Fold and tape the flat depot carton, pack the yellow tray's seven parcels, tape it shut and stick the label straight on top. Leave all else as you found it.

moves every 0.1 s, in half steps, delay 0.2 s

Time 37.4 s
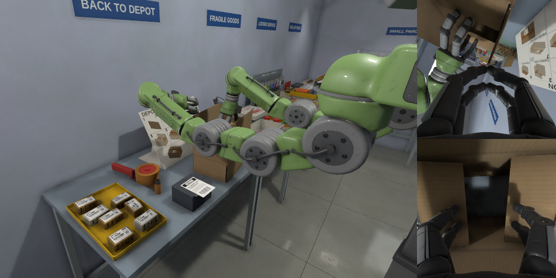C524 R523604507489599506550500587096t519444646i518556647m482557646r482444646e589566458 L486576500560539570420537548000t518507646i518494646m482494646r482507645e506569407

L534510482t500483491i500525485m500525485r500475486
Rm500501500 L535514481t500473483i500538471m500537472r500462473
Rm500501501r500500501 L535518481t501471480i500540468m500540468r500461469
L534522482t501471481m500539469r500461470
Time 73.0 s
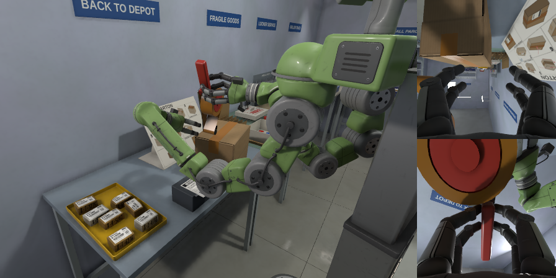C524 R499541454410500543464551422015t519487646i518518647m482516646r482485645e603603434 L481592480548552571418499557080t519548647i518452647m482453647r482548647e508601402

R503496498i501454470m501459473r501540475 L511518491482508513500
Ri501454470m501459473r501540475 L509506495
Ri501454470m501459473r501540475
Ri501454470m501459473r501540475
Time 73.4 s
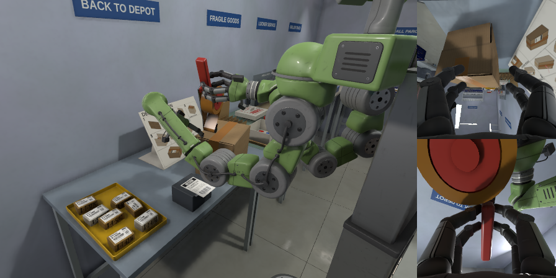C524 R500540454409500543464551422015t519487646i518518647m482516646r482485645e602602434 L484599477545570555423500563080t519548647i518452647m482453647r482548647e511593405

Ri501454470m501459473r501540475
Ri501454470m501459473r502540475
R506496499i501454470m502459473r502540476 L505496501
R506496499i502454470m502459473r502540476
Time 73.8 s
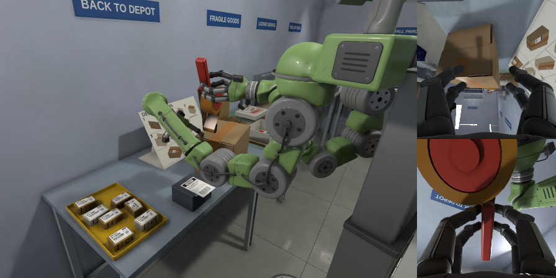C524 R499540454409500542464551422015t519487646i518518647m482516646r482485645e602602434 L484600477545570555423500564080t519548647i518452647m482453647r482548647e511593405

R506496499t499526486i502454470m502459473r502540476
Ri502454470m502459473r502540475 L504498500
Ri502454470m502459473r502540476
Ri502455470m502459473r502539476
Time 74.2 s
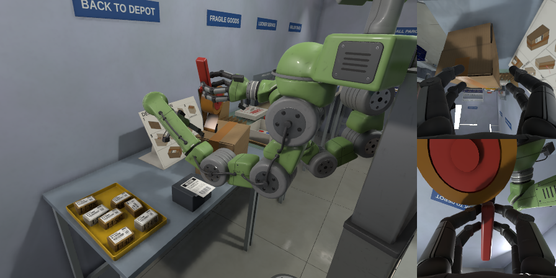C524 R500540454409500543464551422015t519487646i518518647m482516646r482485645e602602434 L484600478545570555423500564080t519548647i518452647m482453647r482548647e511593406

Ri502455470m502459473r502539476 B501501503
Ri502455471m502459474r502539476 B504506512
Ri502455471m502459474r502539476 B507513524
Ri502455470m502459473r502539476 B511520537
Ri502455470m502459473r502539476 L492502495500500500500 B514525549
